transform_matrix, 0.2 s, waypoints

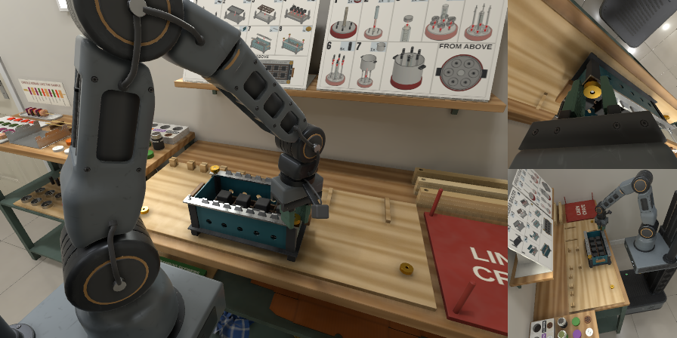R 348 -201 147, 0 0 -100, -75 67 0, 27. Base. Camera -119 -298 560, 79 32 -52, 36 -93 -3
matrix: -0.667 -0.745 -0.003 0.348 -0.745 0.667 0.000 -0.201 0.002 0.002 -1.000 0.147; gripper: 0.027
base: 0.000 0.000 0.000

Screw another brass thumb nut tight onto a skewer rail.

matrix: -0.942 -0.336 -0.002 0.348 -0.336 0.942 0.001 -0.200 0.002 0.002 -1.000 0.147; gripper: 0.016
